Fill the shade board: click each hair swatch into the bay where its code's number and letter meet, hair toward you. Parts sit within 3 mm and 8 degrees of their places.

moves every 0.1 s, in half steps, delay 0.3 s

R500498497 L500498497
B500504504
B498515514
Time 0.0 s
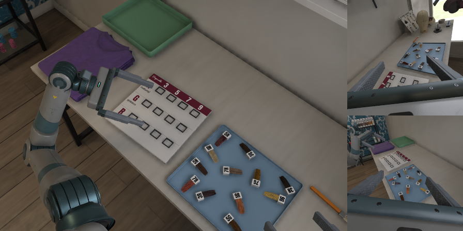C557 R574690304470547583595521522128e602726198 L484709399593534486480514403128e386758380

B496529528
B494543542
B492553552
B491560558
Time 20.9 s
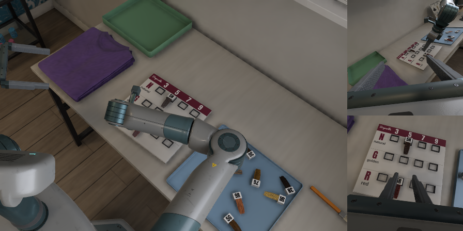C557 R484757414527586544585500448042e543695349 L399709436592534518514513402128e313758385

R648502438499418502500e622484290
R640506442500422500500e593484307
R631510445500426500500
R623518449500432500500
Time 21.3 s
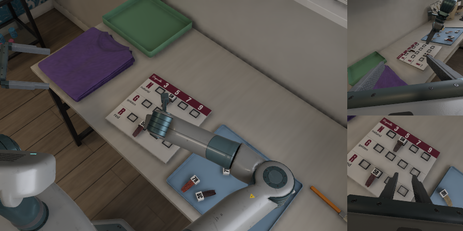C557 R505755405507586550599501485042e568692321 L399709436592534518514514402128e313758385

R610524455500440500500
R588530464500452500500
R563530473500466500500
R536522484500480500500
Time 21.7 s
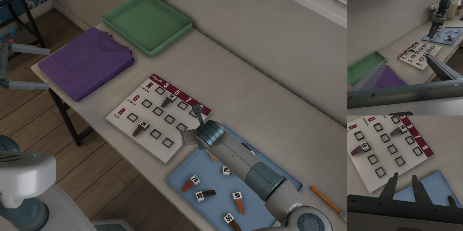C557 R526756397487587548597501525042e581690293 L399709436592534518514514402128e313758385

R516512491501490498500
R506504495
hold
hold
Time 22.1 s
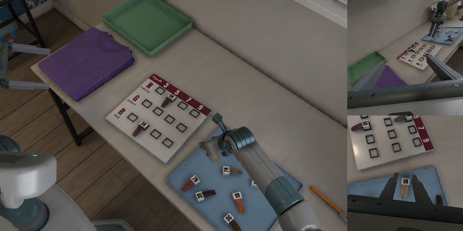C557 R538761392476587544589501546042e583694283 L399709436592534518514514402128e313758385

hold
R501518498
R501534498500498500500
R501542498
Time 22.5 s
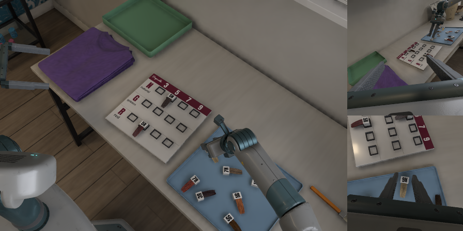C557 R538762392476587544588501547042e583694283 L399709436592534518514514402128e313758385

R501532498
R501518498
R500508497501500498460
R500502497501500498460
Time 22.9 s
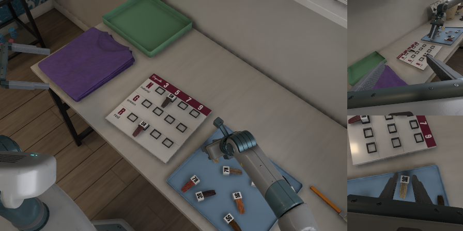C557 R538766392476587543588501547042e583697283 L399709436592534518514514402128e313758385

R500500497501500498473
hold
hold
hold
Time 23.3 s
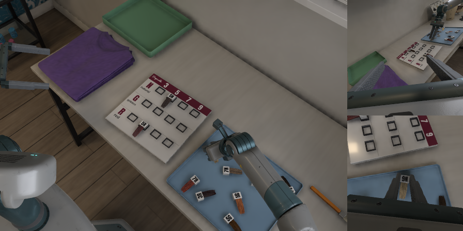C557 R538768392477587543588500547027e583698283 L399709436592534518514514402128e313758385

R501480498e499482504
R500462500500502500500
R497446508500508500500
R494444515500514500500
R490448532500528500500
